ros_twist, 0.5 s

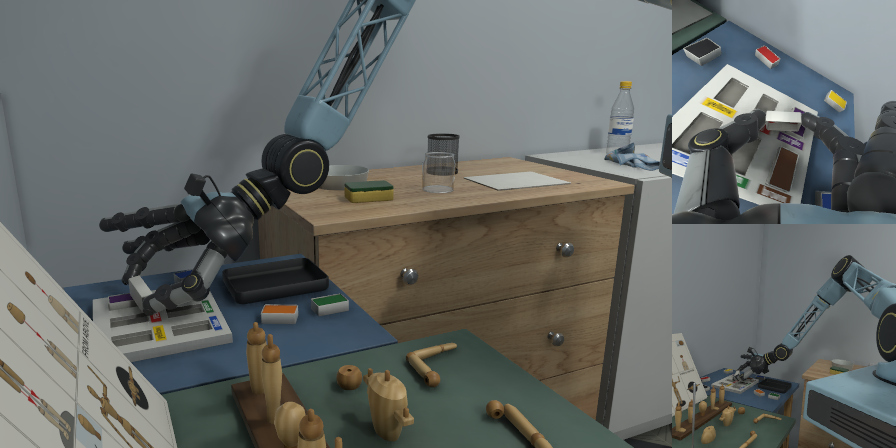R 873 -40 48, 70 45 -54, 67 -67 31, 44, tips 0 -36 176, 30 123 158, 0 32 178, -30 123 158. Base. Camera 540 679 349, 9 -96 -28, -100 -9 -1

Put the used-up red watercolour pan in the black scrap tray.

twist: {linear: {x: -0.016, y: -0.010, z: 0.029}, angular: {x: -0.04, y: 0.07, z: 0.05}}
gripper: {position: 0.029}
thumb: {thumb_x: 0.000, thumb_y: 0.006, thumb_z: 0.000}
index: {index_x: 0.000, index_y: -0.015, index_z: 0.011}
middle: {middle_x: 0.000, middle_y: -0.003, middle_z: 0.001}
ring: {ring_x: 0.000, ring_y: -0.015, ring_z: 0.011}
cmd_vel: {linear: {x: 0.000, y: 0.000}, angular: {z: 0.000}}
